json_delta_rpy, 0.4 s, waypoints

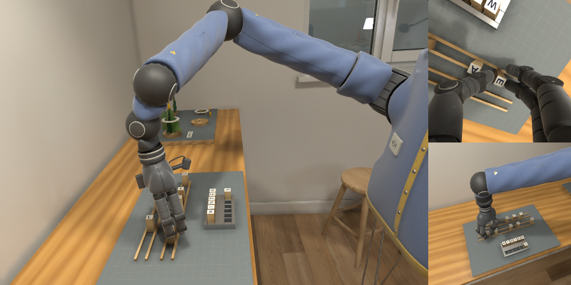R 725 66 71, -14 5 -99, -42 90 10, 18, tips 0 -21 176, 15 20 178, -15 20 178. Base. Camera 558 710 543, 7 -93 -37, -100 -5 -6

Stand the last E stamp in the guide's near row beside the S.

{"arm": {"position": {"x": 0.0, "y": -0.2, "z": -0.8}, "grip": 0.07, "thumb": {"thumb_x": 0.0, "thumb_y": 5.0, "thumb_z": 0.0}, "index": {"index_x": 0.0, "index_y": -5.0, "index_z": 0.0}, "middle": {"middle_x": 0.0, "middle_y": -4.0, "middle_z": 0.0}}, "base": {"forward": 0.1, "left": 0.0, "turn_left": 0.0}}
